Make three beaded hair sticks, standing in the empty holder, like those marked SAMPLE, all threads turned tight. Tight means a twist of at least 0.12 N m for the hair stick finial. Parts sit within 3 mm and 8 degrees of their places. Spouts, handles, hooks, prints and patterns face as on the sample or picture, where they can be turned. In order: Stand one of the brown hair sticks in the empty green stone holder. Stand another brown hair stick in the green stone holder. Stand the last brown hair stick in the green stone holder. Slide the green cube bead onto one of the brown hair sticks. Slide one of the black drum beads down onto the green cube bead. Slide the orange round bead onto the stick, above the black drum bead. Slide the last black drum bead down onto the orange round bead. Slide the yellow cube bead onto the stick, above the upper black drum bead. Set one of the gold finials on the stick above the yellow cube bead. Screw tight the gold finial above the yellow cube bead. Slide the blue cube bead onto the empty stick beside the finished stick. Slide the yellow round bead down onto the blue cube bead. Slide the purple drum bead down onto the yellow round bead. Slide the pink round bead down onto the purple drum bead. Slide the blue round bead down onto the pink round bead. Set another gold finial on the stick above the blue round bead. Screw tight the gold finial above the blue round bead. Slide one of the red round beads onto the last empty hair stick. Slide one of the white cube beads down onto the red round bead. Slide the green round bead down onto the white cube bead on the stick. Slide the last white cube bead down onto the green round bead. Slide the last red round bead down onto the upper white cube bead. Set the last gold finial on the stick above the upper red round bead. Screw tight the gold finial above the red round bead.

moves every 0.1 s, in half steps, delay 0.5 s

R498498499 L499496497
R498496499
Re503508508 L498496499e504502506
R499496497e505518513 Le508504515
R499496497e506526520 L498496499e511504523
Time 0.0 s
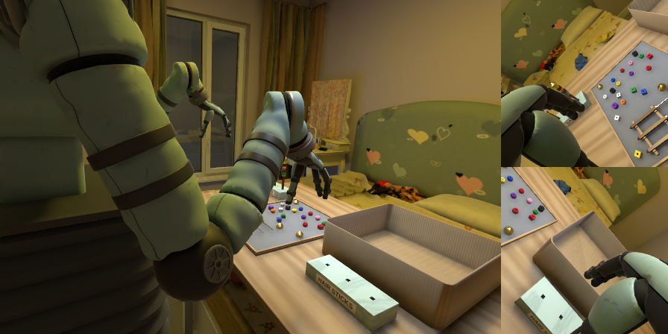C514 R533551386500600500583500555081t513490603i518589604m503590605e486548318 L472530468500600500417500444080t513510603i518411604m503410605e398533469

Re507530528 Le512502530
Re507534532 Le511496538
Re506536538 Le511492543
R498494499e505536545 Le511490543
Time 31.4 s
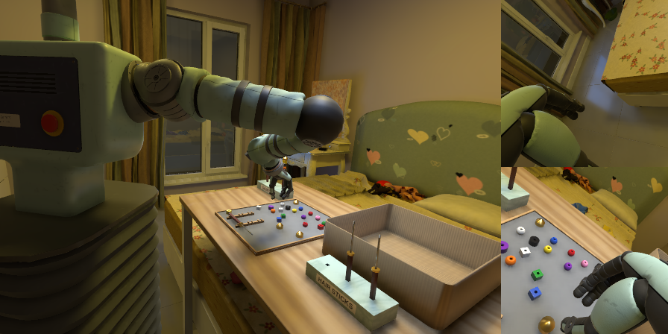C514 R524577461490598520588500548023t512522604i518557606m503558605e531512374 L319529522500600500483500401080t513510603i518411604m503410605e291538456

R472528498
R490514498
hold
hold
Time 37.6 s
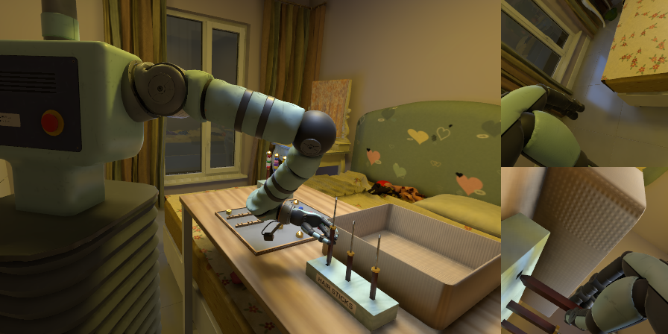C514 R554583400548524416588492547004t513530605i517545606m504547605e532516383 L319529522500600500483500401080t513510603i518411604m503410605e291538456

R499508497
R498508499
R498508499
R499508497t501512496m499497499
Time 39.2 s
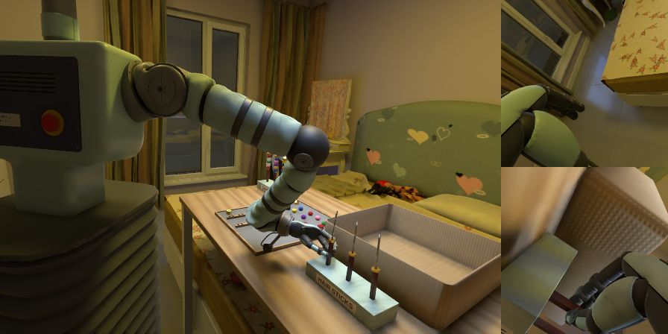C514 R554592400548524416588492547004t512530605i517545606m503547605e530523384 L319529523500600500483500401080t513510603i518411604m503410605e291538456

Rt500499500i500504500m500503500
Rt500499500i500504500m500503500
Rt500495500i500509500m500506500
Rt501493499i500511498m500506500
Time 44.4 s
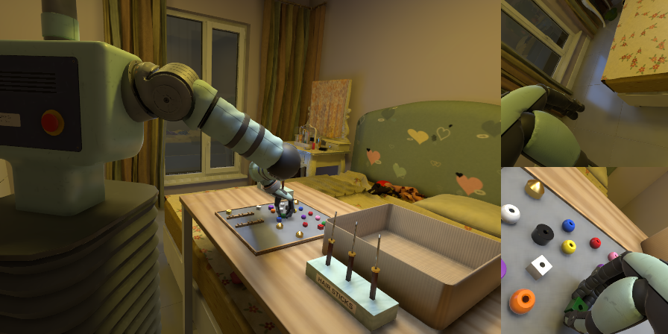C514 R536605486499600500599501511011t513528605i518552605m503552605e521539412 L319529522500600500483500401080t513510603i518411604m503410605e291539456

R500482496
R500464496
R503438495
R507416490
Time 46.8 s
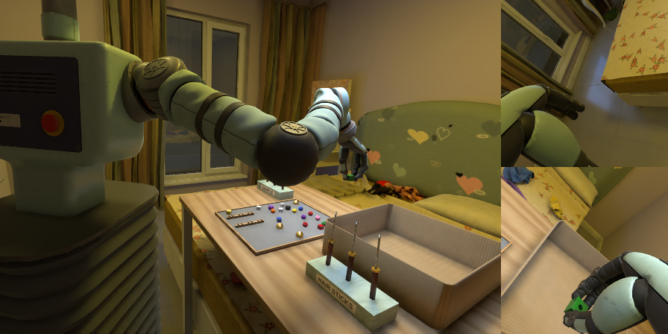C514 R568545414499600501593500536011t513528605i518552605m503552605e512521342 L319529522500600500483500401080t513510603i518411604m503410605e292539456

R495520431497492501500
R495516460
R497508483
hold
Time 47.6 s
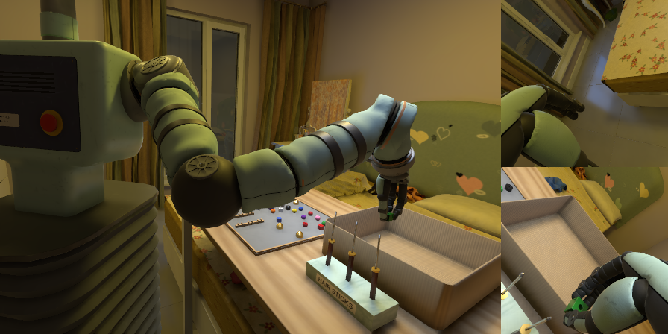C514 R569552369500600501578500563011t513528605i518552605m503552605e488530328 L319529522500600500483500401080t513510603i518411604m503410605e292539456

R491512509501492498500
R492522507500494500500
R496526505500496500500
R496524503
R497520501
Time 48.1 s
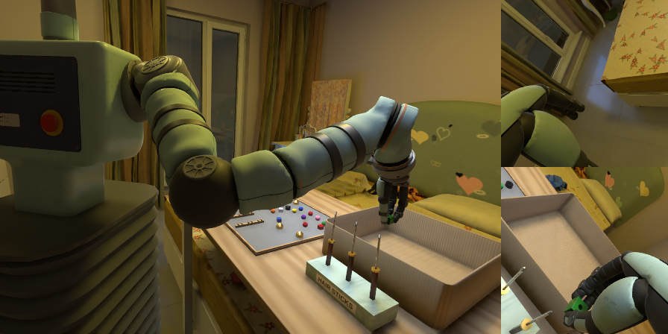C514 R569553369500600500578500563011t513528605i518552605m503552605e488530328 L319529522500600500483500401080t513510603i518411604m503410605e292539456

R500522500e497520512
R503526499e498524514
R503536499
R503546499t500511496i499492497m501497499
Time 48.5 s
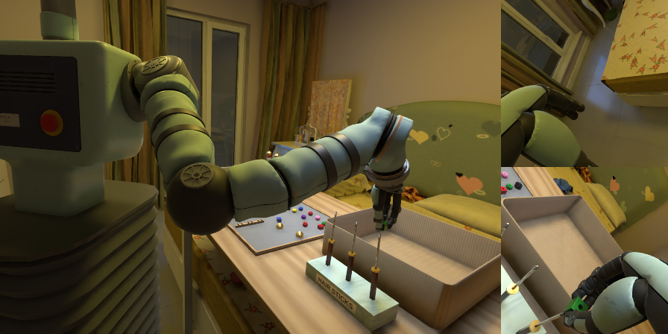C514 R568557370500600500575500566011t513528605i518552605m503552605e486533329 L319529522500600500483500401080t513510603i518411604m503410605e292539456

R505550498
R505548498
R503540499
R501528498t501509498i500495499m500498500
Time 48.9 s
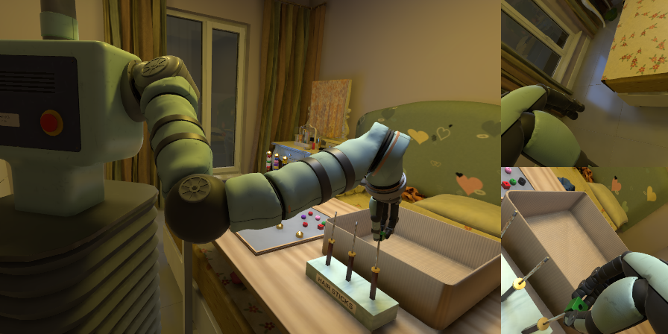C514 R568563370500600500575500566011t513528605i518552605m503552605e485538332 L319529522500600500483500401080t513510603i518411604m503410605e292539456

R501514498t500503500i500498500m500499500
R500506500t500499500i500501500m500500499
R500500500t500499500m500501500
Rt500498500i500502500m500502500
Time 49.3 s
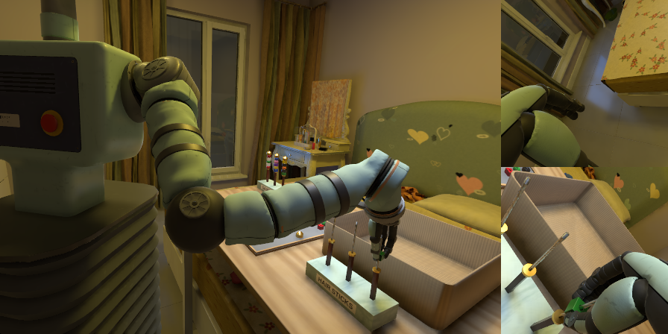C514 R569574370500600500575500566011t512527604i517551605m504552605e484544335 L319529522500600500483500401080t513510603i518411604m503410605e292539456

Rt500498500i500503500m500503500
Rt501494500i500506500m500506500
Rt501499500i500501500m500501500
R498486499t501495500i500505500m500504500e502498501
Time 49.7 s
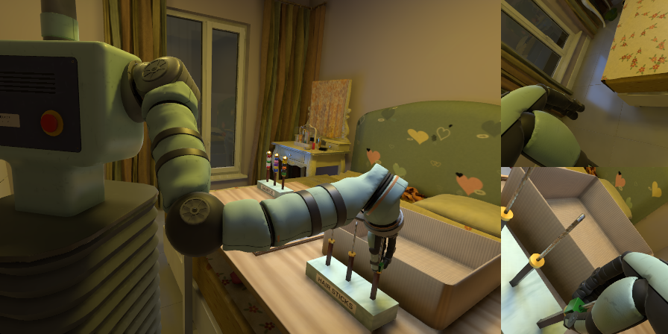C514 R569579370500600500575500566013t512526605i517552605m504552606e483546337 L319529522500600500483500401080t513510603i518411604m503410605e292539456

R498470499t501494500i501506500m499505500e505490494
R500444500e510474483
R500420500e517456473
R500408500i500501500e520448472
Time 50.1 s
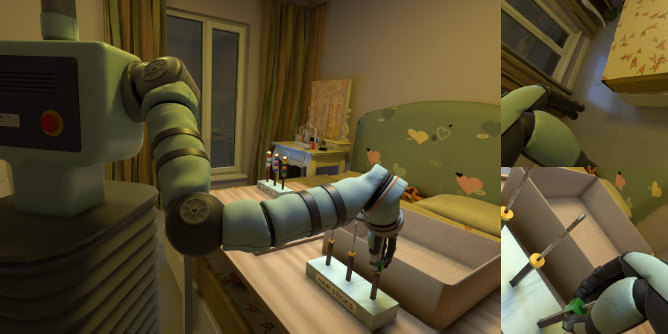C514 R569579370500600500575500566020t512523605i517556605m504556605e483546337 L319529522500600500483500401080t513510603i518411604m503410605e292539456

R500410500e519448474
R500432500e516458481
R500458500e510474489
R500478500500500500500
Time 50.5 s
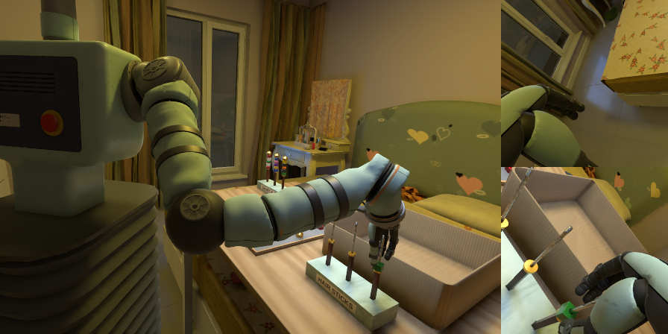C514 R569573370500600500575500566031t513518605i518562605m503561606e484543335 L319529522500600500483500401080t513510603i518411604m503410605e292539456

hold
hold
hold
hold
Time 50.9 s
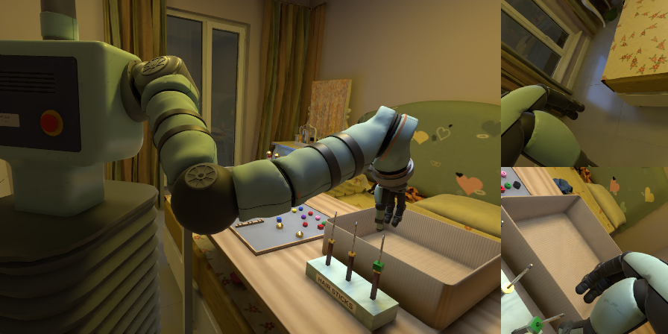C514 R569555370500600500575500566034t513516605i518563605m503562606e488532330 L319529522500600500483500401080t513510603i518411604m503410605e292539456

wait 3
R497496501 Le491494496
L500502500e475484488
L500508500e462476482
Re503502499 L497514501e460478481
Re505504498 L497518501e466484484
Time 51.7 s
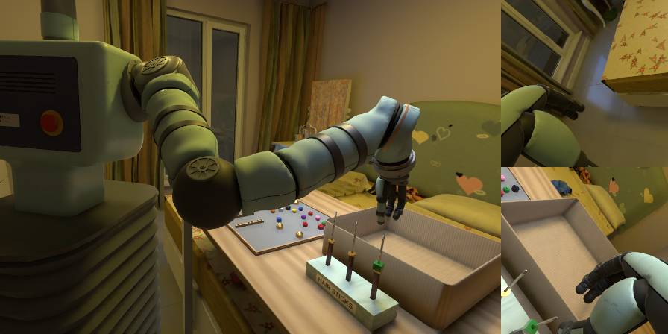C514 R569552370500600500575500566034t513516605i518563605m503562606e489531329 L319529522500600500483500401080t513510603i518411604m503410605e292539456

R500496500e505504498 L500520500e467486485
Re505506498 L500524500e471490486
Re504506500 L500528500e473494487
Re504506500 L500532500e475498488
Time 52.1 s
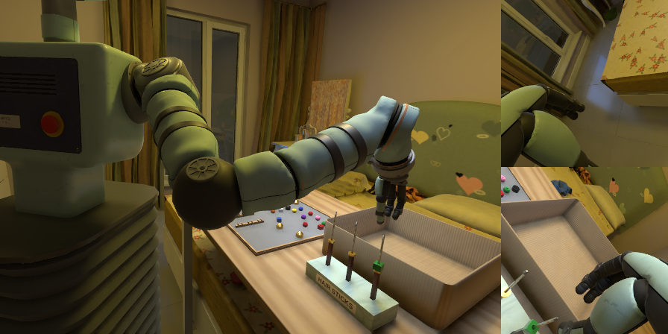C514 R569552370500600500575500566034t513516605i518563605m503562606e489531329 L319530522500600500484500401080t513510603i518411604m503410605e287536454

R500494500e504506500 L498534499e478500490
Re504508502 L497536501e480502491
R499496497e504508502 L499538502498500499500e482504491
Re503508504 L500540500e485506490
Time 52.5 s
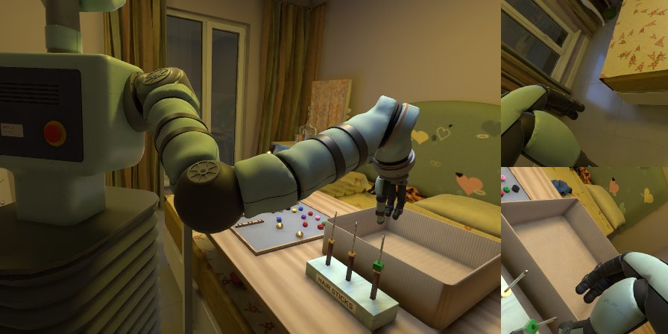C514 R569552370500600500575500566034t513516605i518563605m503562606e489532328 L319535522500600500484500401080t513510603i518411604m503410605e280533450

Re503506504 L500540500e487508490
Re502506505 L500540500e489508490
Re501506507 L499538497e491510491
Re501508507 L499538497e492512494
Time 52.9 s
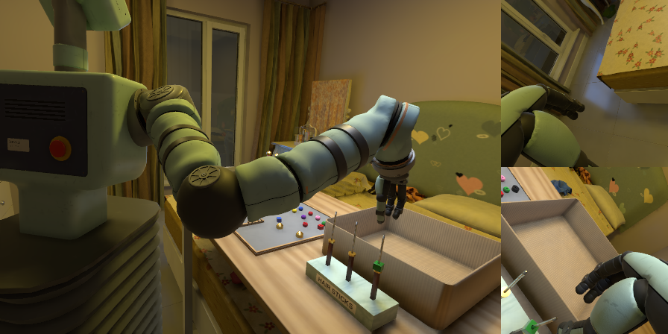C514 R569552370500600500575500566034t513516605i518563605m503562606e490534328 L319544523500600500483500401080t513510603i518411604m503410605e274533448

Re502508510 L500534500e494514495
R500498500e502508510 L500532500e495518497
Re501508512 L500532500e496522498
Re500508513 L500528500e496524498
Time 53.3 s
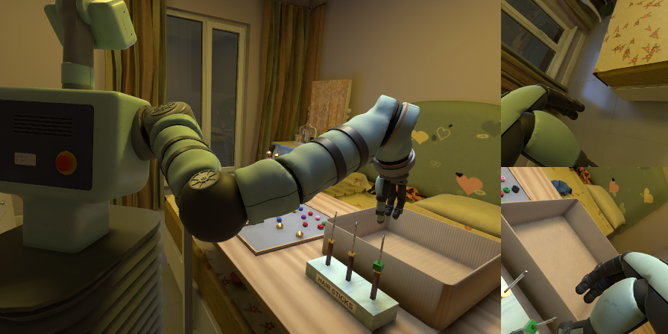C514 R569552370500600500575500566034t513516605i518563605m503562606e490535329 L319554523500600499484499401080t513510603i518411604m503410605e272535446

Re501510516 L499524497e497530501
Re500508513 L499520497e498528499
Re500506509 L498516499e498518499
R499500497e501504507 L499510497502500501500e499510497
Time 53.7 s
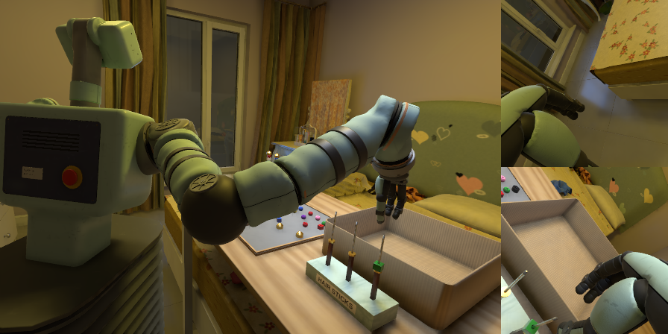C514 R569552370500600500575500566034t513516605i518563605m503562606e491537331 L319562523500600499484499401080t513510603i518411604m503410605e270538445

Re502504505 L500508496e499506497
Le500500500
hold
hold
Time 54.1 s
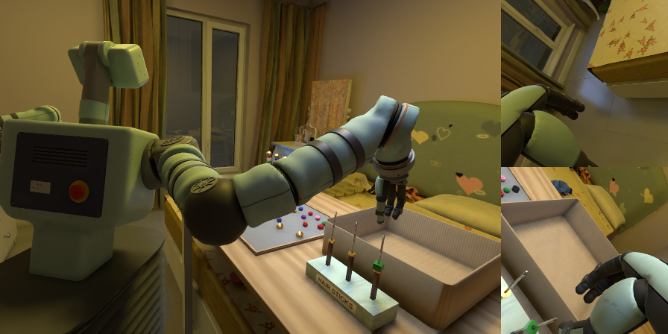C514 R569552370500600500575500566034t513516605i518563605m503562606e491539334 L319569523500600499483499401080t513510603i518411604m503410605e270544445

L499498497
hold
hold
R503504517500492500500e516516508
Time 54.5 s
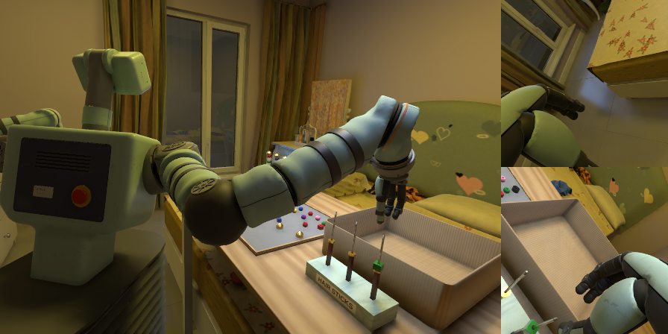C514 R569552370500600500575500566034t513516605i518563605m503562606e491540335 L319571523500600500483500401080t513510603i518411604m503410605e269545444

R507512537499486502500e534532516
R510518549499480502500e545546526
R512522559500474500500e553554534
R516526574500470500500e557550543
R517528586500466500500e556532544
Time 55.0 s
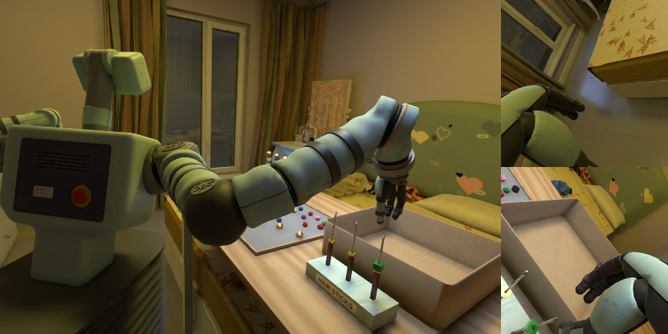C514 R569553371500600500574500567034t513516605i518563605m503562606e490540335 L319571522500600500483500401080t513510603i518411604m503410605e269545444

R516524592500462500500e556520549
R517516594500460500500
R517510594501460498500
R516502592501462498500
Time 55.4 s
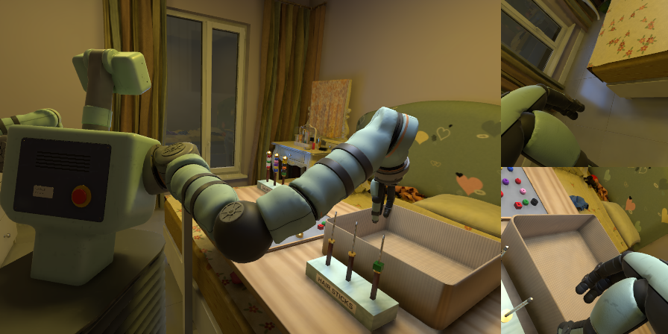C514 R572557383500600500562500579034t513516605i518563605m503562606e500549340 L319571522500600500483500401080t513510603i518411604m503410605e269545444

R514498582502466501500
R512496568502472501500
R510496553501478498500
R507498541501482498500
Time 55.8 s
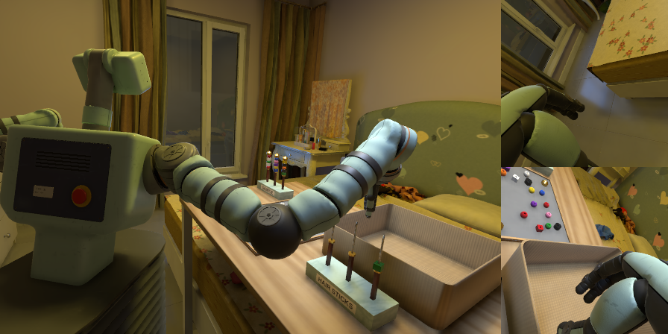C514 R576562404499600499536501593034t513516605i518563605m503562606e513554351 L319571523500600500483500401080t513510603i518411604m503410605e269545444

R502498523
hold
hold
hold
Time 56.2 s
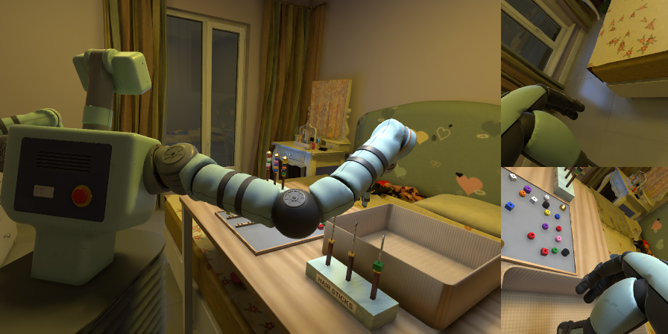C514 R579563421499600499512501599034t513516605i518563605m503562606e523551363 L319571523500600500483500401080t513510603i518411604m503410605e269545444

hold
R504498511 L508490502500504500500
R510500527500502500500 L519480507501510498500
R527506546500514500500 L536466513501518498500
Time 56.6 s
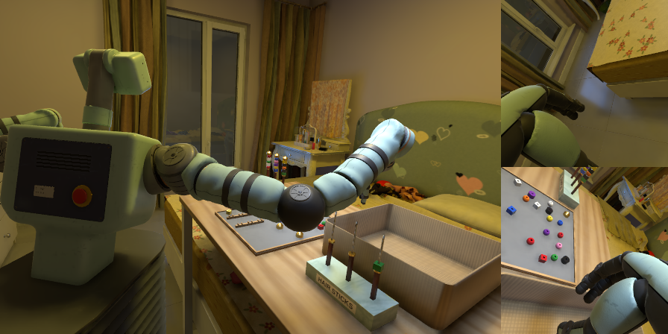C514 R580563426500600500506500600034t513516605i518563605m503562606e526550368 L319571522500600500483500401080t513510603i518411604m503410605e269545444

R543510564500528500500 L554454517500526500500
R558518578500544500500 L566444520500530500500
R566524584501556498500 L571438523501532498500
R566528589502564496500 L572436521501534498500
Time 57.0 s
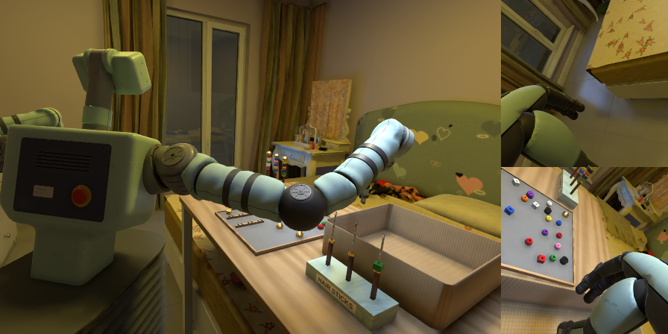C514 R581563428500600500507500600034t513516605i518563605m503562606e527550369 L320569523500600500481500402080t513510603i518411604m503410605e269544445

R559532590501568498500 L570436520501534498500e569372517
R547538588501568498500 L568438521501534498500
R530542585502566496500e509452575 L565442522501532498500
R509536569502554496500e502452565 L555452519501526498500
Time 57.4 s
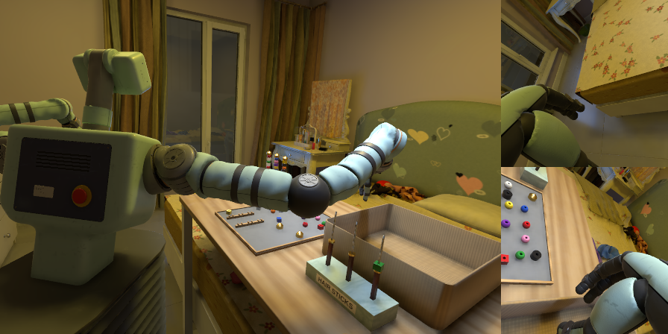C514 R592567443499600499532501595034t513516605i518563605m503562606e532547378 L333559527500600499462499408080t513510603i518411604m503410605e273530452

R490530549502542496500e497456547 L542464513501522498500
R480530537501538498500e498472541 L534466507501518498500e528488524
R462534533501540498500e499484535 L531470506501514498500e521496526
R431542529501548498500e499494521 L523476507501512498500e518498522
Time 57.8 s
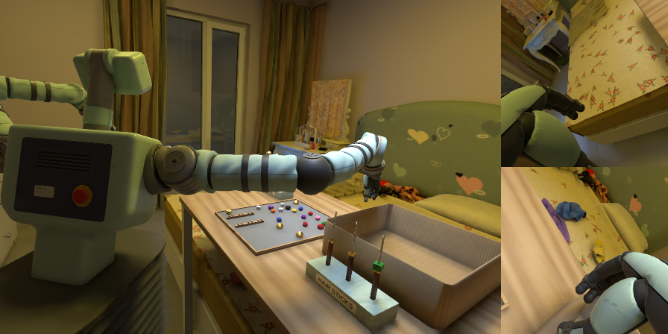C514 R604576463498600499573502568034t513516605i518563605m503562606e536539393 L349546532499600499440499420080t513510603i518411604m503410605e287503456

R411546520500548500500e502506510 L515484505501510498500e515500516
R410540508501538498500
R425528500501524498500 L499496497
R449518496502512501500
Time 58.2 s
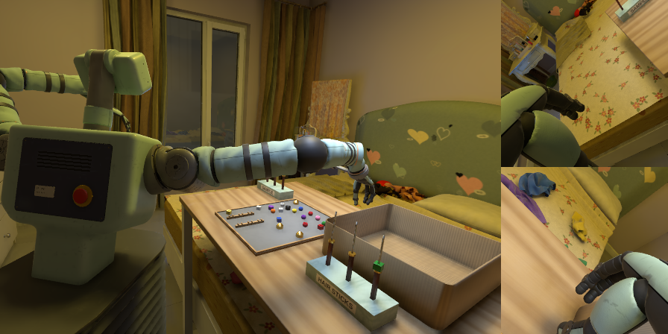C514 R602584474499600500592501540034t513516605i518563605m503562606e536531405 L359538535500600500428499431080t513510603i518411604m503410605e296496461

R472512493501504503500
R487504494
hold
hold
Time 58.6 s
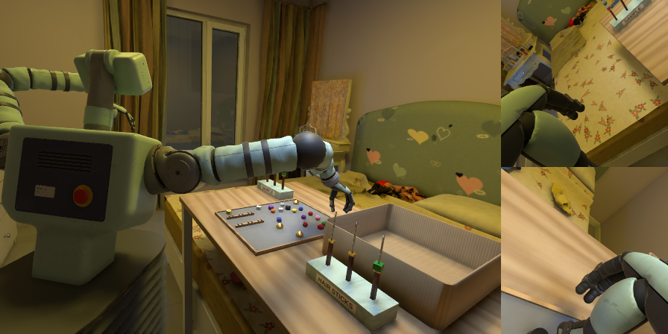C514 R585594479501600500599499510034t513516605i518563605m503562606e536529408 L362536537500600500424500435080t513510603i518411604m503410605e299496464

hold
hold
hold
R498494495 L497498496
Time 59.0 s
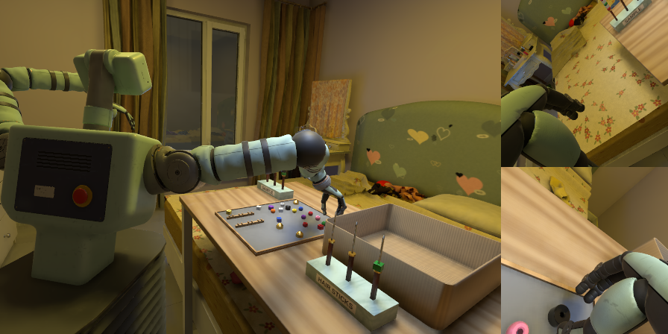C514 R579597479500600500600500507034t513516605i518563605m503562606e535528408 L362535537500600500424500435080t513510603i518411604m503410605e299496464

hold
R498494495 L495498497
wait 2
R497504496 L499496497
R497514496
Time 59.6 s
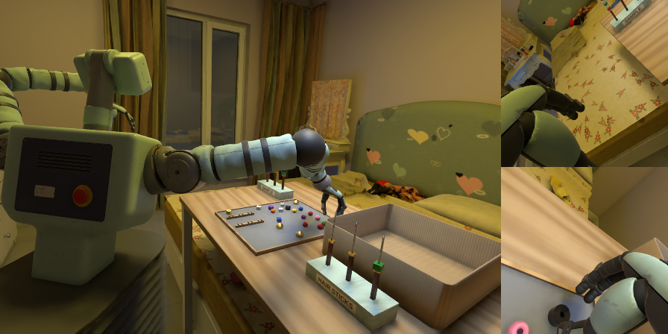C514 R579597478500600500600500507034t513516605i518563605m503562606e535528408 L362536536500600500424500435080t513510603i518411604m503410605e299496464

R497524496
R497530496t500505500i500497500m500497500
R499524497t500507500i500495500m500494500
R499512497
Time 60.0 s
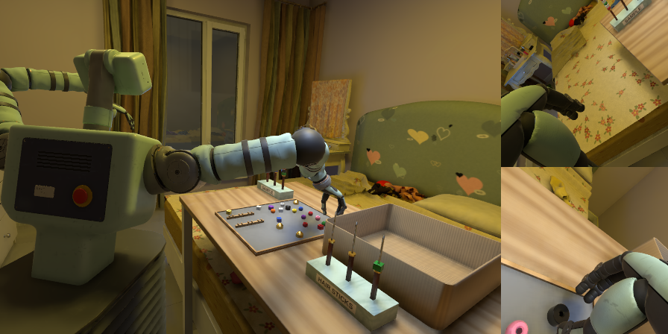C514 R579597478500600500600500507034t513516605i518563605m503562606e535527408 L362536536500600500424500435080t513510603i518411604m503410605e298496464

Rt500506500i500495500m500494500
R497498496t500505500i500495500m500494500
Rt500506500i500495500m500494500
R499496497t500501500i500499500m500494500
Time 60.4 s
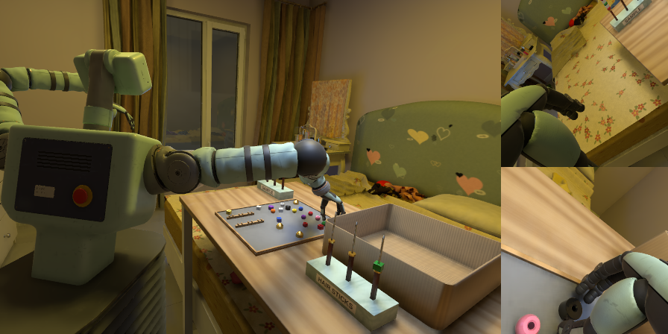C514 R579603478500600500600500507030t513518605i518561605m503561606e536533408 L362535536500600500424500435080t513510603i518411604m503410605e299496464

R499494497t500505498i500498499m500499499
R499482497t500510497i500495498m501498498
R499462497t500514496i500493498m501497498
R500434491t500512496
